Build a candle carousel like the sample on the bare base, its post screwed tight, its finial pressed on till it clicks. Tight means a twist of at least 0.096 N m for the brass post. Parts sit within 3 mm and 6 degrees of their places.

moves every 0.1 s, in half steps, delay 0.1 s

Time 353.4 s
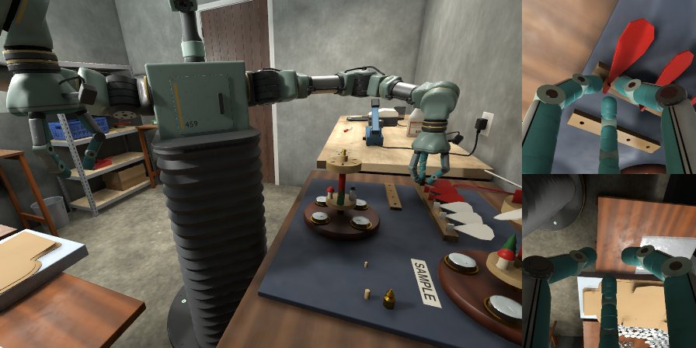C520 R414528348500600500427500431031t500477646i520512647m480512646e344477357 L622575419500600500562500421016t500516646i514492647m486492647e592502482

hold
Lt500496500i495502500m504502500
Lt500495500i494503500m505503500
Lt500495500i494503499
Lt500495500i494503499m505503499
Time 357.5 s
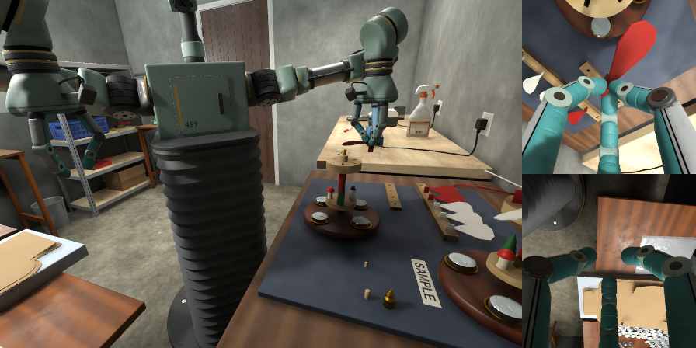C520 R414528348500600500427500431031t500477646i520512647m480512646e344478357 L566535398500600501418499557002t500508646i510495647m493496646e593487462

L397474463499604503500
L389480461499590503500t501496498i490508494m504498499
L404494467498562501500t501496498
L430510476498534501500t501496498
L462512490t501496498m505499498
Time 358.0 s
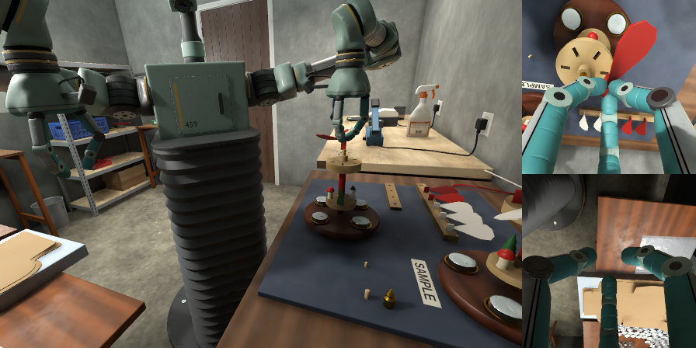C520 R413528348500600500427500431031t500477646i520512647m480512646e344477357 L546531391499600501474498597002t500508646i510495647m493496646e590479445

L484508499501504502500
L496500502
hold
hold
hold
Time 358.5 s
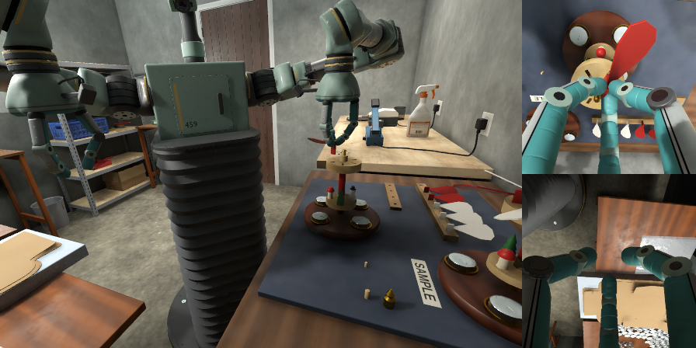C520 R413528348500600500427500431031t500477646i520512647m480512646e344478357 L542533389499600502480498598002t500508646i510495647m493496646e589479440

hold
hold
L502500504
hold
hold
hold
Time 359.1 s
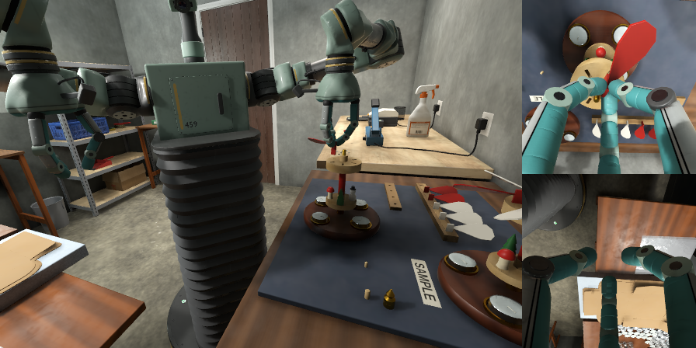C520 R413528348500600500427500431031t500477646i520512647m480512646e344478357 L542533389499600502480498598002t500508646i510495647m493496646e589479441

L502504504496504497500
L503510505496510495500e500496504
L504514507496510495500
L503516505496508497500
L502516504
L499518503499498498500
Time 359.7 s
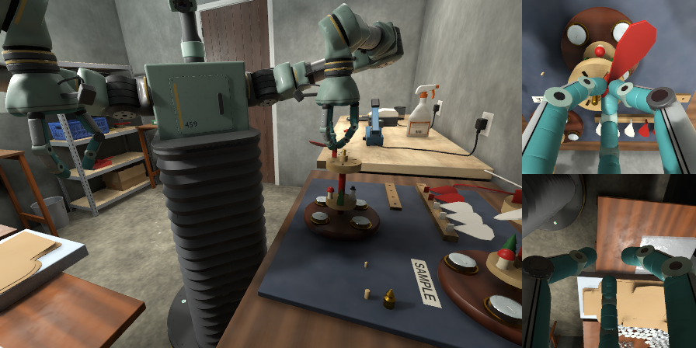C520 R413528348500600500427500431031t500477646i520512647m480512646e344478357 L542535390501600499485501599002t500508646i510495647m493496646e589479442

L498516501499494498500
L496514500500492500500
L498508501500492500500
hold
hold
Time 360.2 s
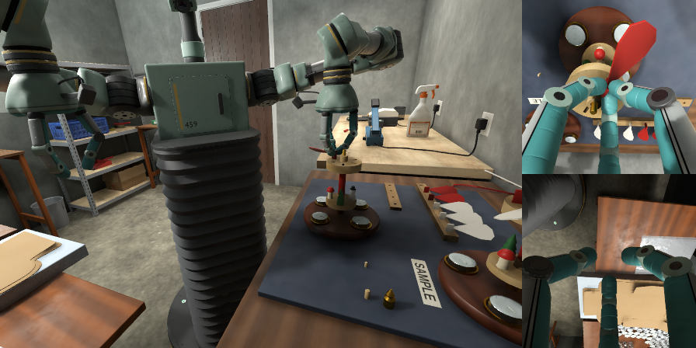C520 R413528348500600500427500431031t500477646i520512647m480512646e344478357 L542539390502600499482501598002t500508646i510495647m493496646e590481441

L499498503
hold
hold
Lt500498499i495504497m502499499
L499496503t500501500i499500500m501500500
Lt500502500i501499500m499499500
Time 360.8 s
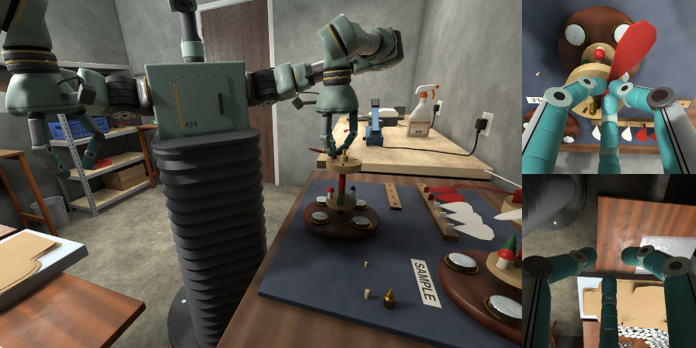C520 R413528348500600500427500431031t500477646i520512647m480512646e344478357 L542539390502600499481501598003t500508646i510495647m492496646e590481441

Lt500503500i502499500m498498500
Lt500503500i503499499m497498500
hold
Lm498499500
Lt500501500i500499500m498499500
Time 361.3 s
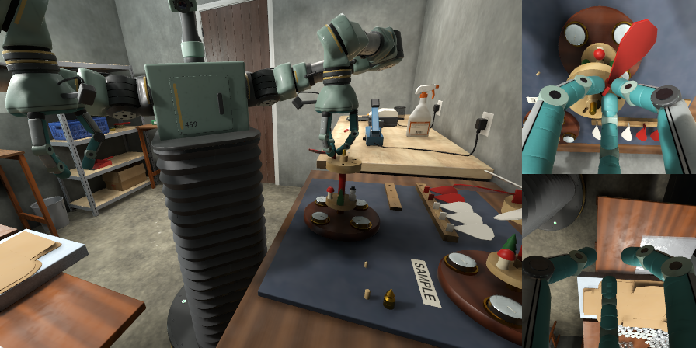C520 R413528348500600500427500431031t500477646i520512647m480512646e344478357 L542539390502600499481501598009t500512646i513493647m490495646e590481441

L497496504t500501500i499500500m499499500
L497494504
L497484504t500503500i501499499m498498500
L499470503
L509450496500488500500i501499500
L531434485500470500500
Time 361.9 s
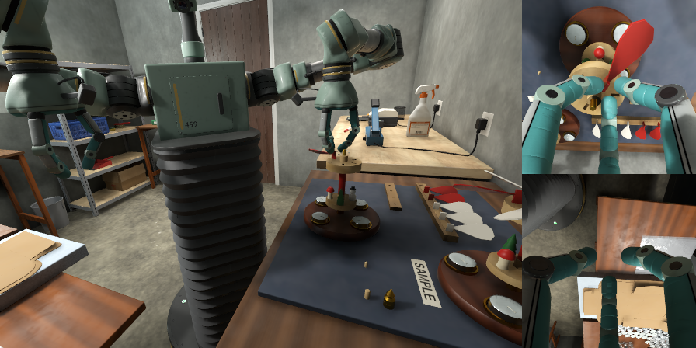C520 R413528348500600500427500431031t500477646i520512647m480512646e344478357 L542536390502600499481501598015t500516646i513492646m487493646e590480441

L551442473498442501500
L569472464498414501500
L574504464498394501500
L570526466498382501500
L563532469498380501500
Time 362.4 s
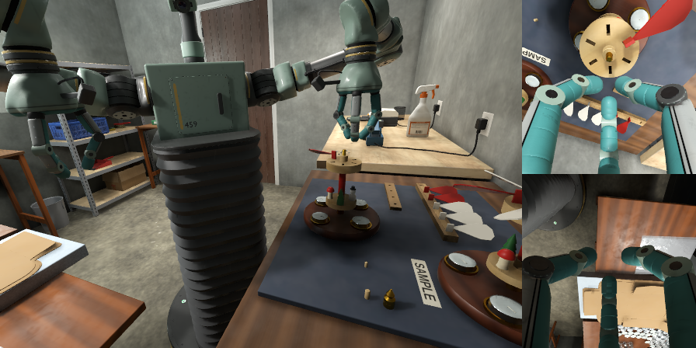C520 R413528348500600500427500431031t500477646i520512647m480512646e344478357 L554529384501600499435501576016t500516646i514492647m486492646e589478443

L557536470498380501500
L553536472498380501500
L551538473498380501500
L552540475498378501500
L552542475500378500500
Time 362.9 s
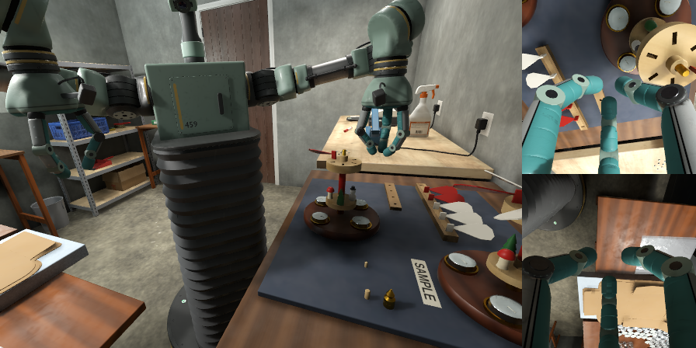C520 R413528348500600500427500431031t500477646i520512647m480512646e344478357 L565537377500600500400500500016t500516646i514492647m486492646e591485443

L552542475500378500500
L549542474499380498500
L548542475497380499500
L548544475497380499500
L549544476498380501500
